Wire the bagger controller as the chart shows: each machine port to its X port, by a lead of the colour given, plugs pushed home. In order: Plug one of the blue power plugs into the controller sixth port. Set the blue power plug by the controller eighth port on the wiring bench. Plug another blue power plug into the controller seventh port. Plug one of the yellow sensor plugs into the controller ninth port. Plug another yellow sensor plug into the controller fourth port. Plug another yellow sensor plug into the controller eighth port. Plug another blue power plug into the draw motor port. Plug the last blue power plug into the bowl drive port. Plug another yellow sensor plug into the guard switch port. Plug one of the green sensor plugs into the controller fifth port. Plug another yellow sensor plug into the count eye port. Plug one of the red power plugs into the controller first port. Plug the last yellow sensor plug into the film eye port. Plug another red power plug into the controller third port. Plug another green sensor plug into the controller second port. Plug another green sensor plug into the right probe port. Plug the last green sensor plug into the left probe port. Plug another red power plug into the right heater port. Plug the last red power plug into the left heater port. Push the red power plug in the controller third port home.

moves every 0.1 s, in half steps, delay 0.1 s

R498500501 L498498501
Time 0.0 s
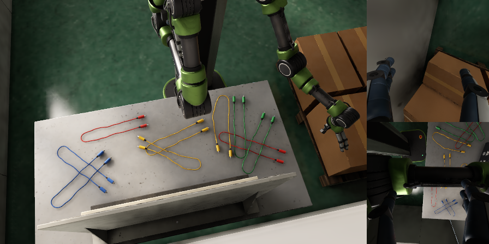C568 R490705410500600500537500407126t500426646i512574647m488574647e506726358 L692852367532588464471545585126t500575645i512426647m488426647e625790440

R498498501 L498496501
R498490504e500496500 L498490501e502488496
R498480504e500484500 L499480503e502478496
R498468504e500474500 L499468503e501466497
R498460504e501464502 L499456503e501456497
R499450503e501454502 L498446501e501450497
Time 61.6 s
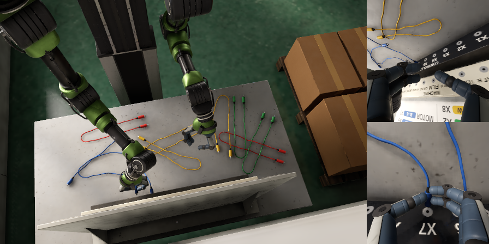C568 R445820298504598481595502532003t500490627i512511630m488511632e400747373 L508775332471585456583500445024t500521629i512480631m488480631e486735449

hold
hold
R498498504
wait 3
R500500500501500502500
R501498497508500502500
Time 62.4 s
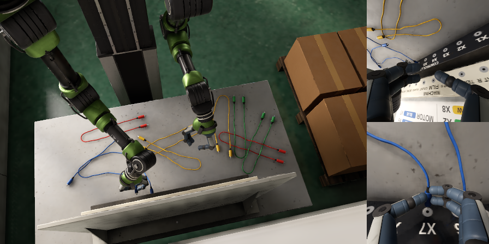C568 R445820298504598481595502532003t500490627i512511630m488511632e400747374 L508775332471585456583500445024t500521629i512480631m488480631e486735449

R500496493518502505500
R499494488525502505500
R501494487525504505500
R501496487519502504500
R502498489
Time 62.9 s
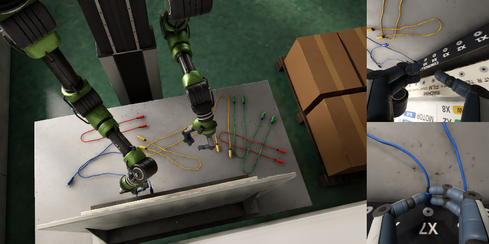C568 R445819297501600495595501531003t500490627i512511630m488511632e404745368 L508775332471585456583500445024t500521629i512480631m488480631e486735449

R502498489
R502498489
R502498489
R501498487
R501496487
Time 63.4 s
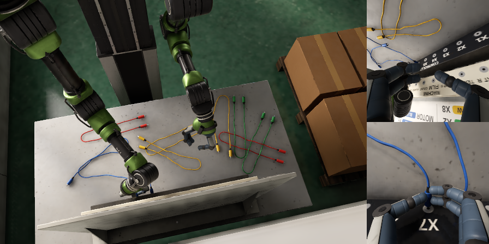C568 R446819294500600498595500531003t500491627i512511630m488511632e407744364 L508775332471585456583500445024t500521629i512480631m488480631e486735449

R503496486t500512493i500490494m500486492
Rt500513491i500489493m500485491
R502498489t500515489i500487492m500483489
hold
Rt500516489
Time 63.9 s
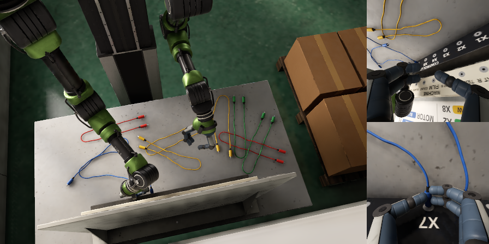C568 R446819293500600498595500531003t500491627i512510630m488511632e407744363 L508775332471585456583500444024t500521629i512480631m488480631e486735449

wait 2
R502496492
R503494491
R505494489
R505492487
R506494484
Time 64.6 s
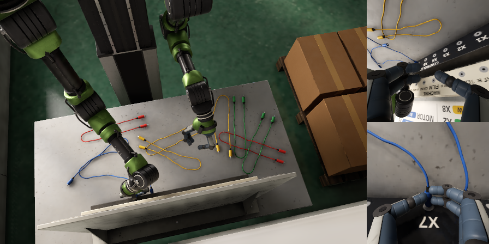C568 R446819293500600498595500531003t500491627i512510630m488511632e408744363 L508775332471585456583500444024t500521629i512480631m488480631e486735449

R505494479
R507494478
R507492475
R507494478
hold
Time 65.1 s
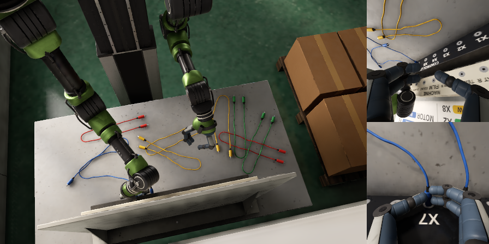C568 R446819292500600499595501531003t500491627i512510630m488512632e408743362 L508775332471585456583500445024t500521629i512480631m488480631e486735449

hold
hold
hold
R504494492t500512492i500490494m500487492
R501494502t500504497i500496498m500495497
Rt500499500i500501500m500501500
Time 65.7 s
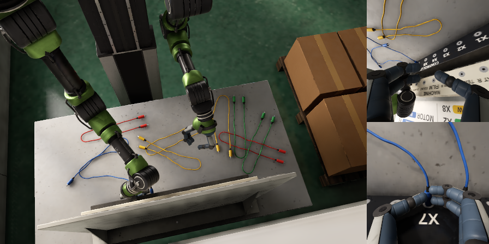C568 R446819292500600498595501531003t500491627i512510630m488511632e409743362 L508775333471585456583500445024t500521629i512480631m488480631e486735449

R499496503t500498500i500502500m500502500
Rt500497500i500504500m500504500
R499494506t500495500i500505500m500505500
R497480514t500491501i500509500m500508499
R496466527500502500500i500507500m500505499
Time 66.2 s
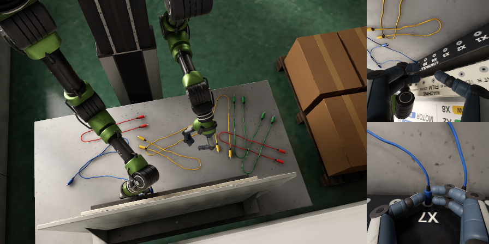C568 R446818292500600498595500531012t500486627i512515630m488516632e408744363 L508775332471585456583500445024t500521629i512480631m488480631e486735449

R494456538497514499500t500495502i500504500
R494454548497526499500
R495462549493534493500t500499501
R496472544488538486500
R496484539484538480500
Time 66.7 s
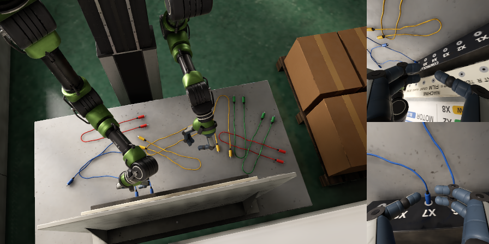C568 R446810300502600494598499517024t500479629i512520630m488520631e404745368 L508775332471585456583500444024t500521629i512480631m488480631e486735449

R496490539483536475500
R497494538483536475500
R498496536485538474500
R499498534487540475500
R498498533490542475500
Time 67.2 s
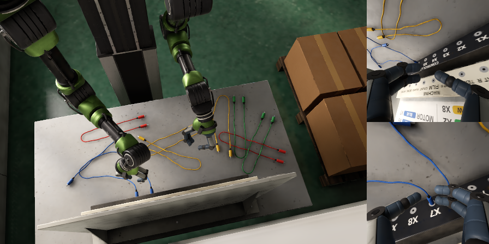C568 R446808307515597480598483491024t500479629i512520630m488520631e395747378 L508775332471585456583500444024t500521629i512480631m488480631e486735449

R498500533493542476500
R498500533494544477500
R499502530497544478500
R500500529497544478500
R500500529500544478500
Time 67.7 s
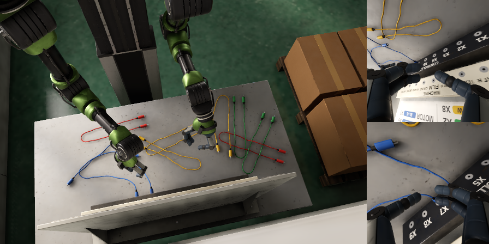C568 R446808314523592469587466463024t500479629i512520630m488520631e388747385 L508775332471585456583500444024t500521629i512480631m488480631e486735449

R500500529502546479500
R499500527505546482500
R501500526506546484500
R501500526509546484500
R501500526510546486500
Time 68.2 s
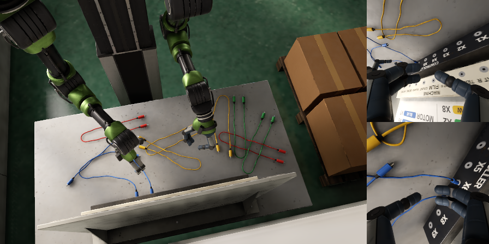C568 R446808319524590462565457437024t500479629i512520630m488520631e384747389 L508775332471585456583500444024t500521629i512480631m488480631e486735449

R501500526511546488500
R501500526512546489500
R501500526513546491500
R503500525516546491500
R503500525517546493500
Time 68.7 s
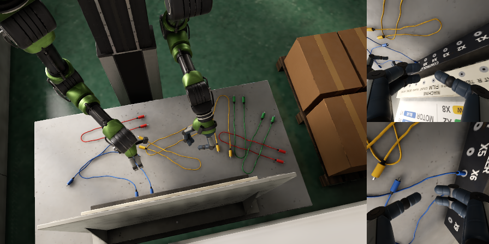C568 R446808324518591463536458417024t500479629i512520630m488520631e382747391 L508775332471585456583500444024t500521629i512480631m488480631e486735449

R503500525518544495500
R501500526519544496500
R501498526522544500500
R501498526521544502500
R504498527522544504500
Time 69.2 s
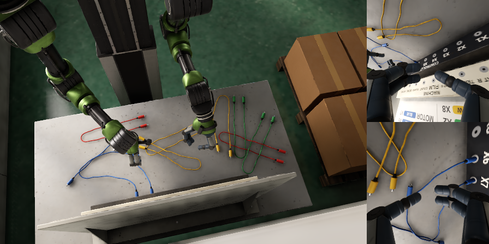C568 R447808330509595471506470405024t500479629i512520630m488520631e382747391 L508775332471585456583500445024t500521629i512480631m488480631e486735449

R502500528523544506500
R502500528523542506500
R502500528525542507500
R503500529526540509500
R503500532525540512500
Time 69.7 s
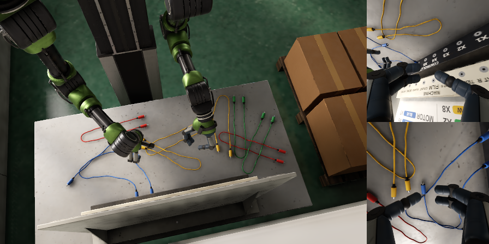C568 R447808335498599486477486404024t500479629i512520630m488520631e384747389 L508775332471585456583500445024t500521629i512480631m488480631e486735449

R503500532526540514500
R504500534526538516500
R504500534523538516500
R502500535518542512500
R499500534510546508500
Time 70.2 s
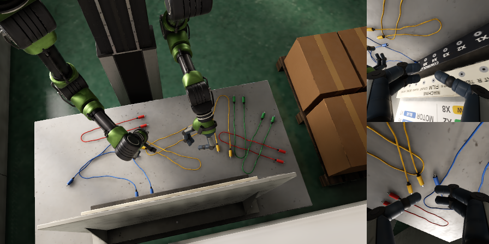C568 R448808342486599505451498413024t500479629i512520630m488520631e387747386 L508775332471585456583500445024t500521629i512480631m488480631e486735449

R499500534505548504500
R499500534504548502500
R501500533503548501500
R500502532503550501500
R499504534503550501500
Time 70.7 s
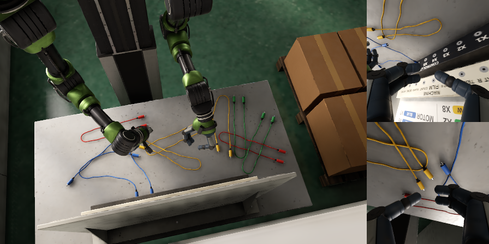C568 R448809350487598515425500434024t500479629i512520630m488520631e383747391 L508775332471585456583500444024t500521629i512480631m488480631e486735449

R500508539503548501500
R501520540503540501500
R499528537500528500500
R499524527500516500500
hold
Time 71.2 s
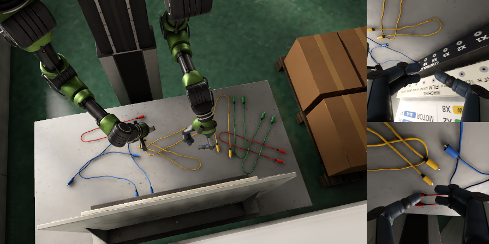C568 R448812357491598519409500459024t500479629i512520630m488520631e375745397 L508775332471585456583500444024t500521629i512480631m488480631e486735449

R501506504
hold
hold
hold
hold
R499520498502498499500t500496500i500504500m500504499
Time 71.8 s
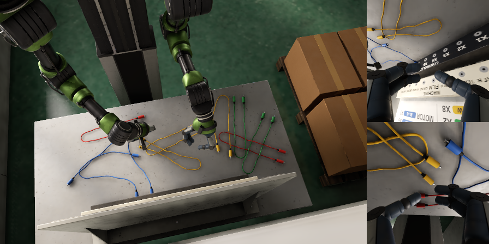C568 R448813358491598520408500460024t500479629i512520630m488520631e374745398 L508775332471585456583500445024t500521629i512480631m488480631e486735449

R498542497502496499500t500494500i500505500m500505499
R498556497502494499500
R499556498
R499550498500496500500
R500540500
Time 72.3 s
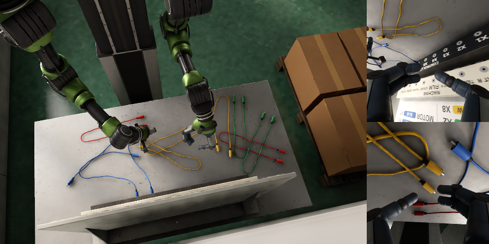C568 R448822358491598520409501458034t500474630i512525631m488525630e376745396 L508775332471585456583500445024t500521629i512480631m488480631e486735449

R500532500
R500522500
R500514500
hold
hold
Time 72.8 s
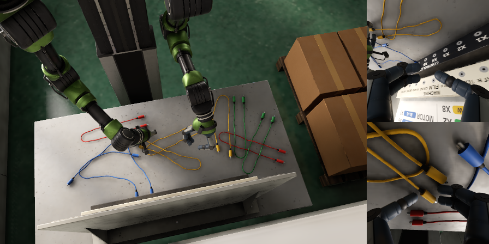C568 R448828358491598520410500457034t500474630i512525630m488525630e378746395 L508775332471585456583500445024t500521629i512480631m488480631e486735449

Ri500501501
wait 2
Rt500505500i500496501m500495500
hold
Rt500505500
Rt500505500i500496501m500495500
Rt500505500i500496501
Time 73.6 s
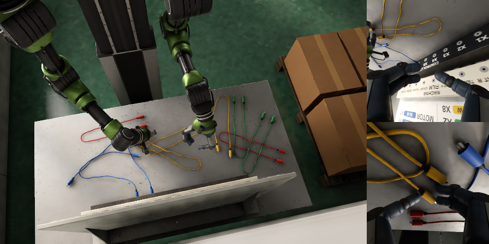C568 R448828357491598520410500457026t500478629i512521630m488521630e378746395 L508775332471585456583500444024t500521629i512480631m488480631e486735449

Rt500505500i500496501m500495500
Rt500505500i500496501m500495500
Rt500499500i500496501m500501500
Ri500496501m500502500
Ri500496501
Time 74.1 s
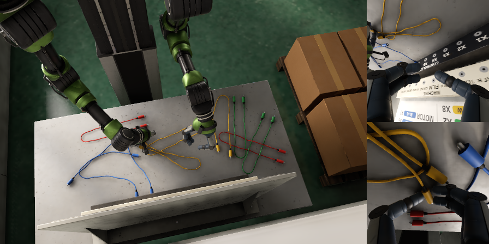C568 R448828357491598520410500457014t500484629i512515630m488516631e378746395 L508775332471585456583500445024t500521629i512480631m488480631e486735449

Ri500496501
Ri500496501
Ri500496501
Ri500496501
Ri500496501
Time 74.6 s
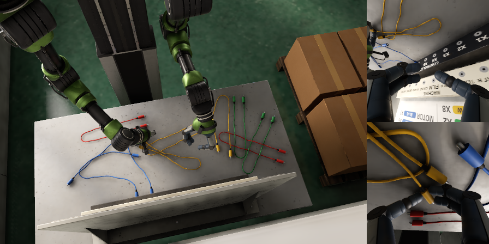C568 R448828357491598520410500457015t500482629i512509630m488518631e378746395 L508775332471585456583500445024t500521629i512480631m488480631e486735449

Ri500501501
Rt500505498i500499499m500497499
Rt500509495i500497497m500494497
Rt500510494i500494496m500492496
Ri500494497m500494497
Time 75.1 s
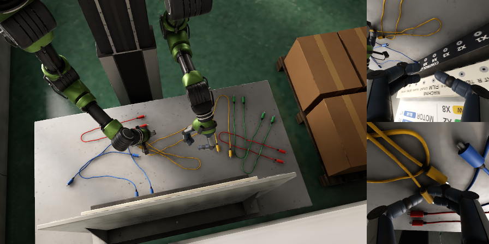C568 R448828357491598520410500457011t500484628i512508629m488516630e378746395 L508775332471585456583500445024t500521629i512480631m488480631e486735449

Rt500507497i500493497m500494498
hold
hold
Rt500503498i500496498m500497498
Rt500500499i500500499m500500499
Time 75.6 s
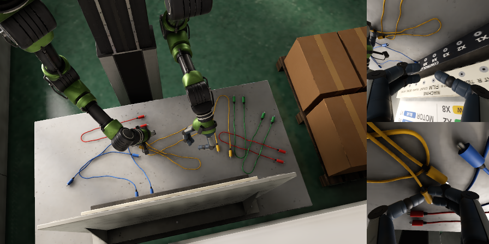C568 R448828357491598520410500457009t500485627i512508630m488515630e378746395 L508775332471585456583500445024t500521629i512480631m488480631e486735449

Rt500499500i500502500m500502500
Rt500498500i500503500m500503500
Rt500497500i500504500m500505500
Rt500497500m500503500
Ri500503501m500501500
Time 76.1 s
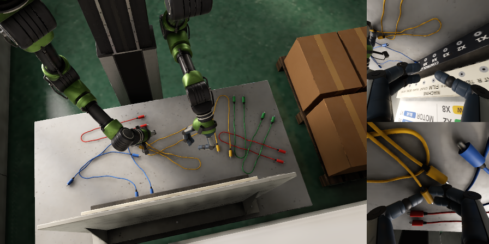C568 R448828358491598520410500457014t500482627i512510629m488518630e378746395 L508775332471585456583500445024t500521629i512480631m488480631e486735449

Rt500501500i500503501
hold
hold
R500498500
R500494500
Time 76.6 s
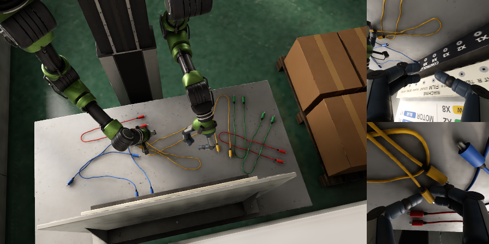C568 R448828358491598520410500457017t500482627i512513629m488519630e378746395 L508775332471585456583500445024t500521629i512480631m488480631e486735449

R500492500
Rt500499500i500506500
Rt500498502i500506501m500501501
Rt500497502
hold
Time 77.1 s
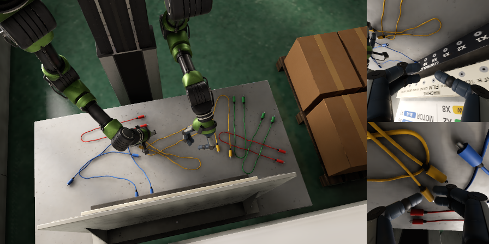C568 R448827358491598520410500457020t500481628i512518630m488519630e377746395 L508775332471585456583500445024t500521629i512480631m488480631e486735449

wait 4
R500500500
hold
hold
Rt500505500i500495500m500495500
hold
Ri500495500m500495500
